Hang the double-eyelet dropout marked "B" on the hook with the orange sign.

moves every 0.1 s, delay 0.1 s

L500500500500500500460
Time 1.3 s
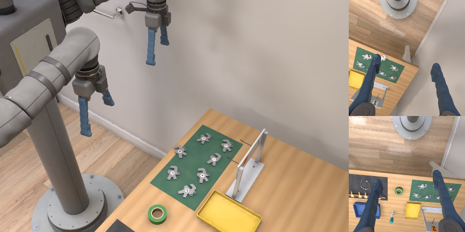C544 R442672422500600500534500594124e397623353 L485663497500600500534500594124e476615578

L501501498500497500460
L502502495500492501460
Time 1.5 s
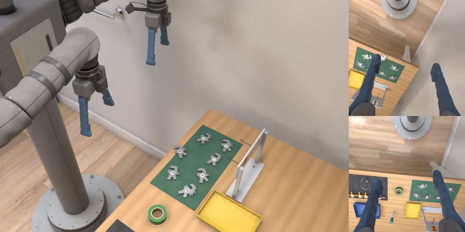C544 R442672422500600500534500594124e397623353 L485663497500600500533500594124e476615578

L504504491500484501500
L507507486501477502460
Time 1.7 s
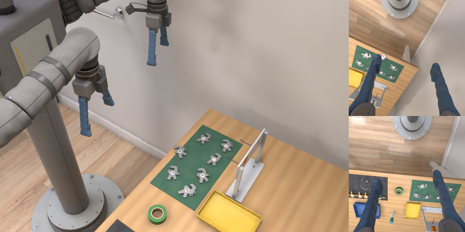C544 R442672422500600500534500594124e397623353 L485663495499600500526500597100e476615577

L509510482501469503460
L511514477500462503475
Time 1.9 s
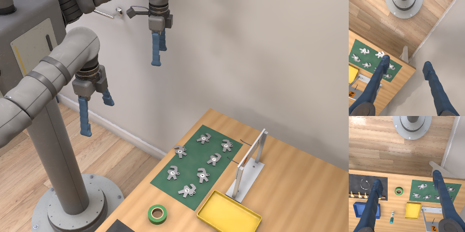C544 R442672422500600500534500594124e397623353 L487665493498600500510500599075e478616574

L513518475499457503500
L514520473499455503500
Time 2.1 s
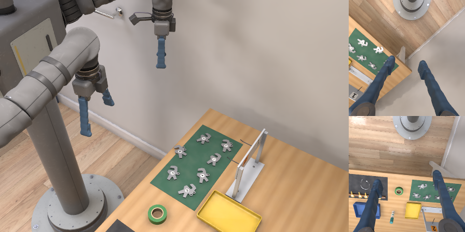C544 R442672422500600500534500594124e397623353 L489667489496600499486500599059e480619570

L514523473498455504500
L514525472498455503500
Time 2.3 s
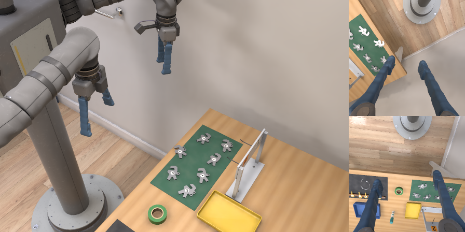C544 R442672422500600500534500594124e397623353 L491671484494600498461500592059e482622566

L513528473497455503500
L513529472497455503500
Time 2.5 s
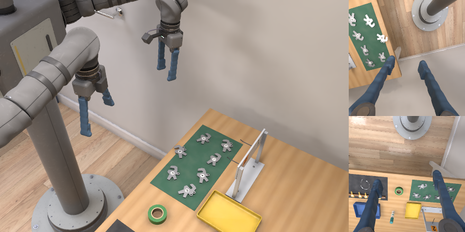C544 R442672422500600500534500594124e397623353 L494675479493600495438500579059e484626564

L514531473497455502500e506535486
L514532473496455502500
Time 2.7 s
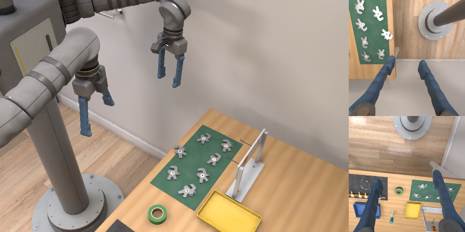C544 R442672422500600500534500594124e397623353 L497682474493599491416499555059e485632561

L514534474496454501500
L513535474496454501500
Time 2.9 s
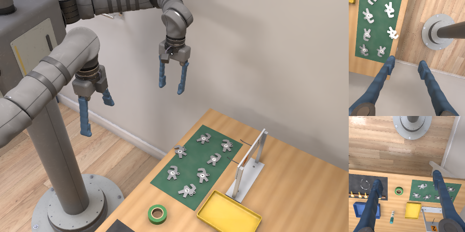C544 R442672422500600500534500594124e397623353 L498686470495599488407499537059e486638559

L513536475496454500500
L513537476496454499500
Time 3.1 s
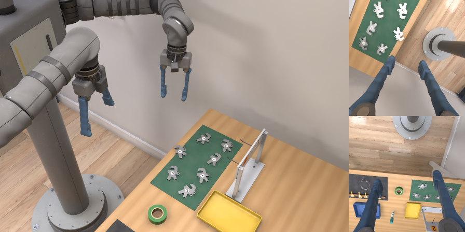C544 R442672422500600500534500594124e397623353 L501692466498599485401499511059e486643556

L513537477495455499500
L512538478495455498500e497537486
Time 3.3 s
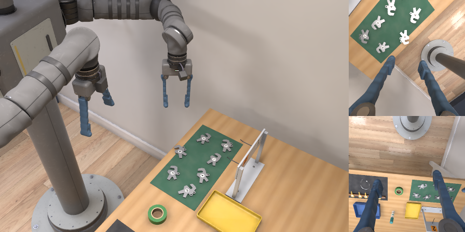C544 R442672422500600500534500594124e397623353 L503700461504598482402500478059e486649554

L512538479496455498500e496537483
L511538480496454497500e496533481
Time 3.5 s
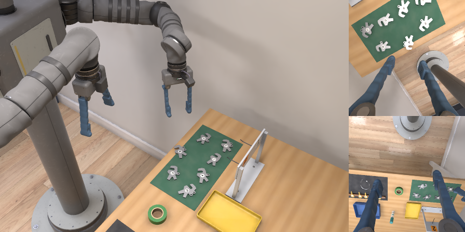C544 R442672422500600500534500594124e397623353 L505705459508598482408500460059e485655552

L511538481496454497500e497521480
L510538482497454496500e499509480
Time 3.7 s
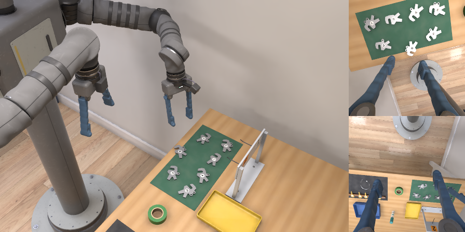C544 R442672422500600500534500594124e397623353 L507711455514598483422500437059e485660548

L510538484497455496500e501500477
L509537485498455496500e502495473
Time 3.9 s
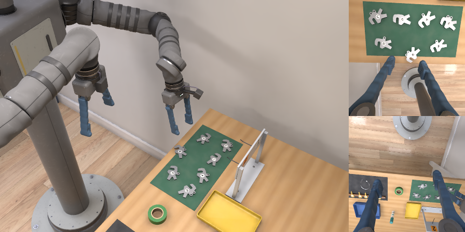C544 R442672422500600500534500594124e397623353 L509718453520597486442500419059e485660544

L508534488498457496500e502493471
L507531491498460496500e501492470
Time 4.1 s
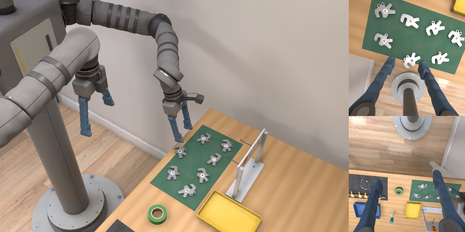C544 R442672422500600500534500594124e397623353 L510724450525596491464500407059e485659539

L506526493499466496500e500493472
L504521495499471497500e500494475
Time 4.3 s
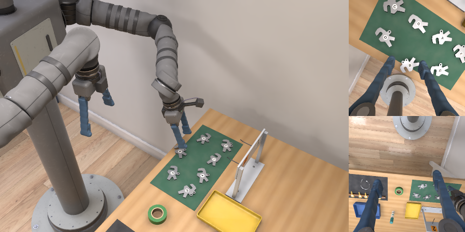C544 R442672422500600500534500594124e397623353 L511729449528596496485500401059e485658535

L503516496500477498500e499495479
L502512498500483498500e499495484
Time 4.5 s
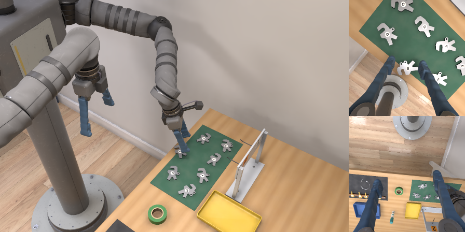C544 R442672422500600500534500594124e397623353 L512732448530595500500500400059e485657531

L501508499500490499500e499497489
L501504499500495499500
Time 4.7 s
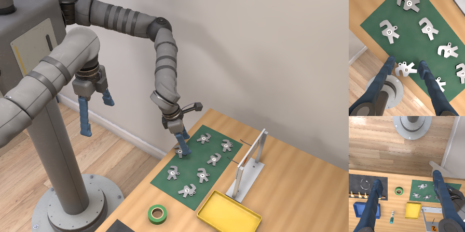C544 R442672422500600500534500594124e397623353 L512734448530595503507500400059e485657528

hold
hold
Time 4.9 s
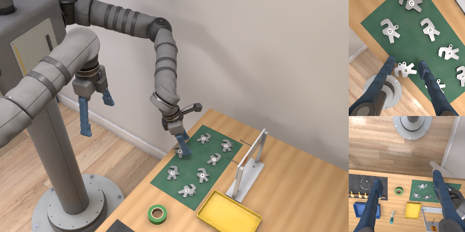C544 R442672422500600500534500594124e397623353 L512734448531595503509500400059e485656528

hold
L500506500
L499511500e500502499
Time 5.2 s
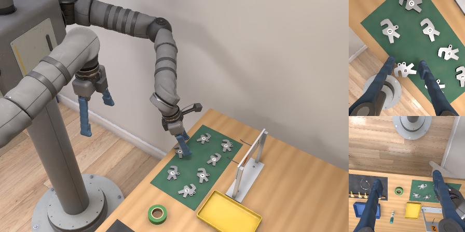C544 R442672422500600500534500594124e397623353 L512734448531595503509500400059e485657528

L499515500e499501498
L499514501500500500488e500499498
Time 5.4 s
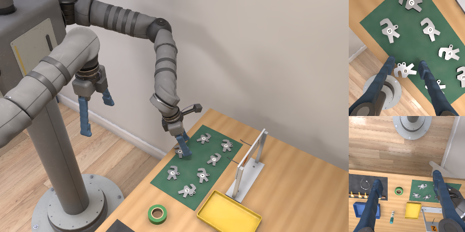C544 R442672422500600500534500594124e397623353 L512737448531595503509500400059e485657527

L500510500
L500508500
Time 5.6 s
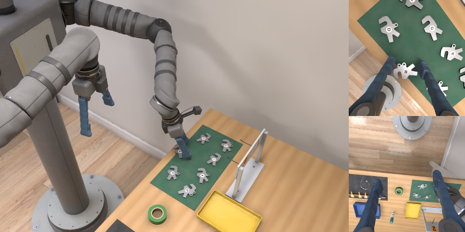C544 R442672422500600500534500594124e397623353 L512738448531595503509500400059e485657527

L500505499
L499504500
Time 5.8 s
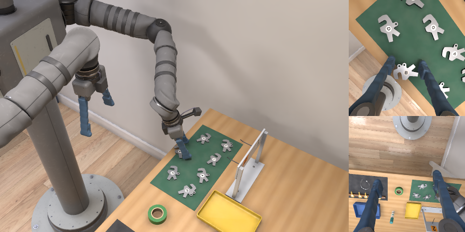C544 R442672422500600500534500594124e397623353 L512739448531595503509500400049e485657527

L498502499500504500500
L496501499500508500500
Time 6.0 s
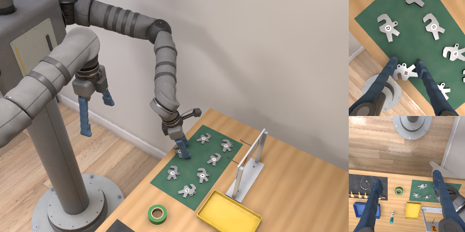C544 R442672422500600500534500594124e397623353 L512740448531595503509500400047e485657527

L496500499500512500500
L496500499500514500500
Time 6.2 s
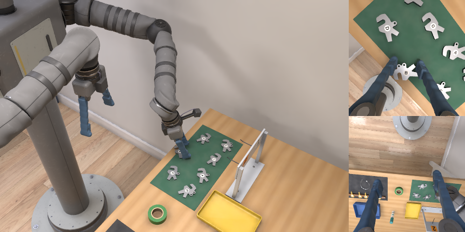C544 R442672422500600500534500594124e397623353 L511740447531595501504500400047e485657528

L497500499500517500500
L496501499500519500500
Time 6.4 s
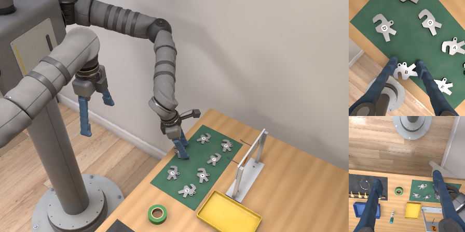C544 R442672422500600500534500594124e397623353 L511740447531595499496500400047e485657529

L496501499500520500500
L496501500500521501500
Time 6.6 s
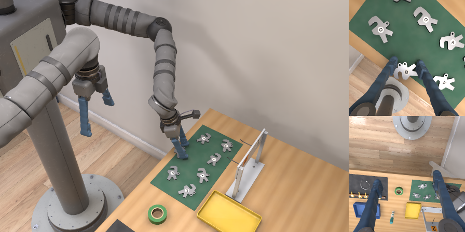C544 R442672422500600500534500594124e397623353 L510740447531595495484500401047e485657531

L496501500500521501500
L495501500500521500500
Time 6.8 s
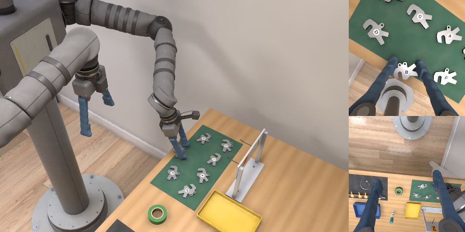C544 R442672422500600500534500594124e397623353 L509740447530595492473500404047e486657534

L495500500500521500500
L496500500500520500500
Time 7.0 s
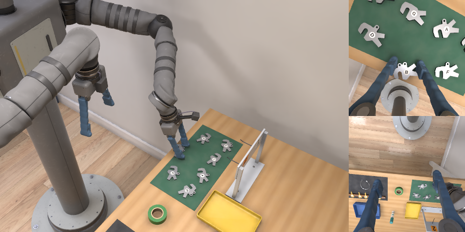C544 R442672422500600500534500594124e397623353 L509740447529595488461500408047e486656536

L496501501500519500500
L497501501500516500500
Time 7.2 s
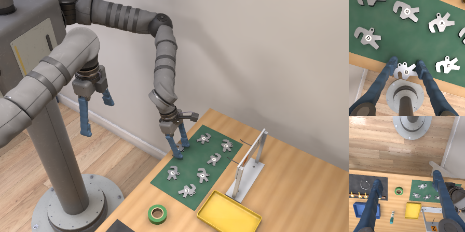C544 R442672422500600500534500594124e397623353 L508740447527595485450500413047e486656538

L497501501500511500500
hold
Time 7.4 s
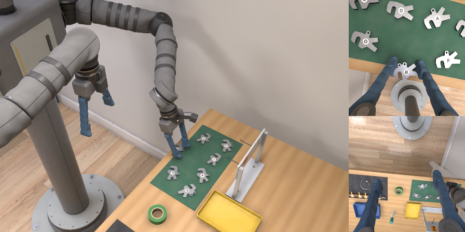C544 R442672422500600500534500594124e397623353 L508740447526595482443500418047e486656539

hold
hold
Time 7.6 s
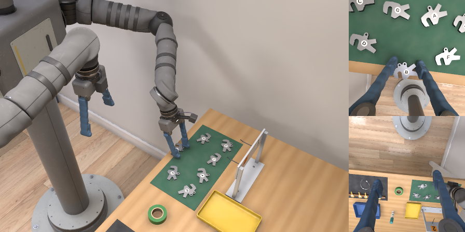C544 R442672422500600500534500594124e397623353 L507740447525595481440500420047e486656540

hold
L500498500500500500527
L500496500
L499495501
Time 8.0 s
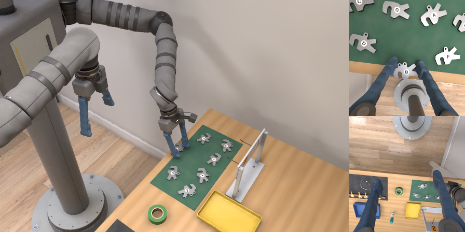C544 R442672422500600500534500594124e397623353 L507740447525595481440500420047e486656540

L498495501
L495497503
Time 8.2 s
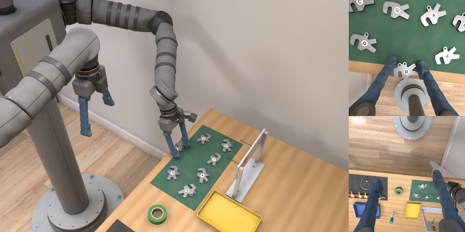C544 R442672422500600500534500594124e397623353 L507739447525595481440500420073e486655540

L493500503
L493503503
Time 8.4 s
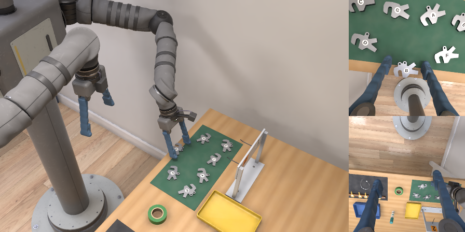C544 R442672422500600500534500594124e397623353 L506738448525595481440500420074e486655541

L495506503
L497507502
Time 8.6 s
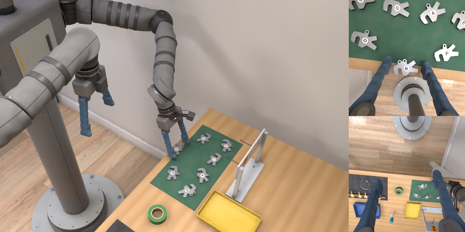C544 R442672422500600500534500594124e397623353 L505739448525595481440500420074e486655541

L499507501
L500504500500499500500
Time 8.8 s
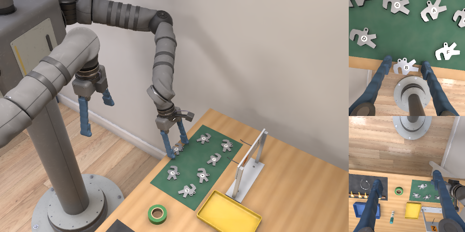C544 R442672422500600500534500594124e397623353 L504740449525595481440500420074e486656541

hold
L500502500500499500490
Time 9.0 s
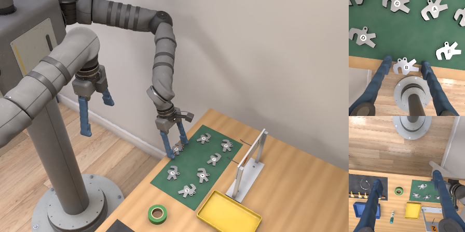C544 R442672422500600500534500594124e397623353 L504740449525595481440500420074e486656541

L500502500500500500490
L500502500500500500490
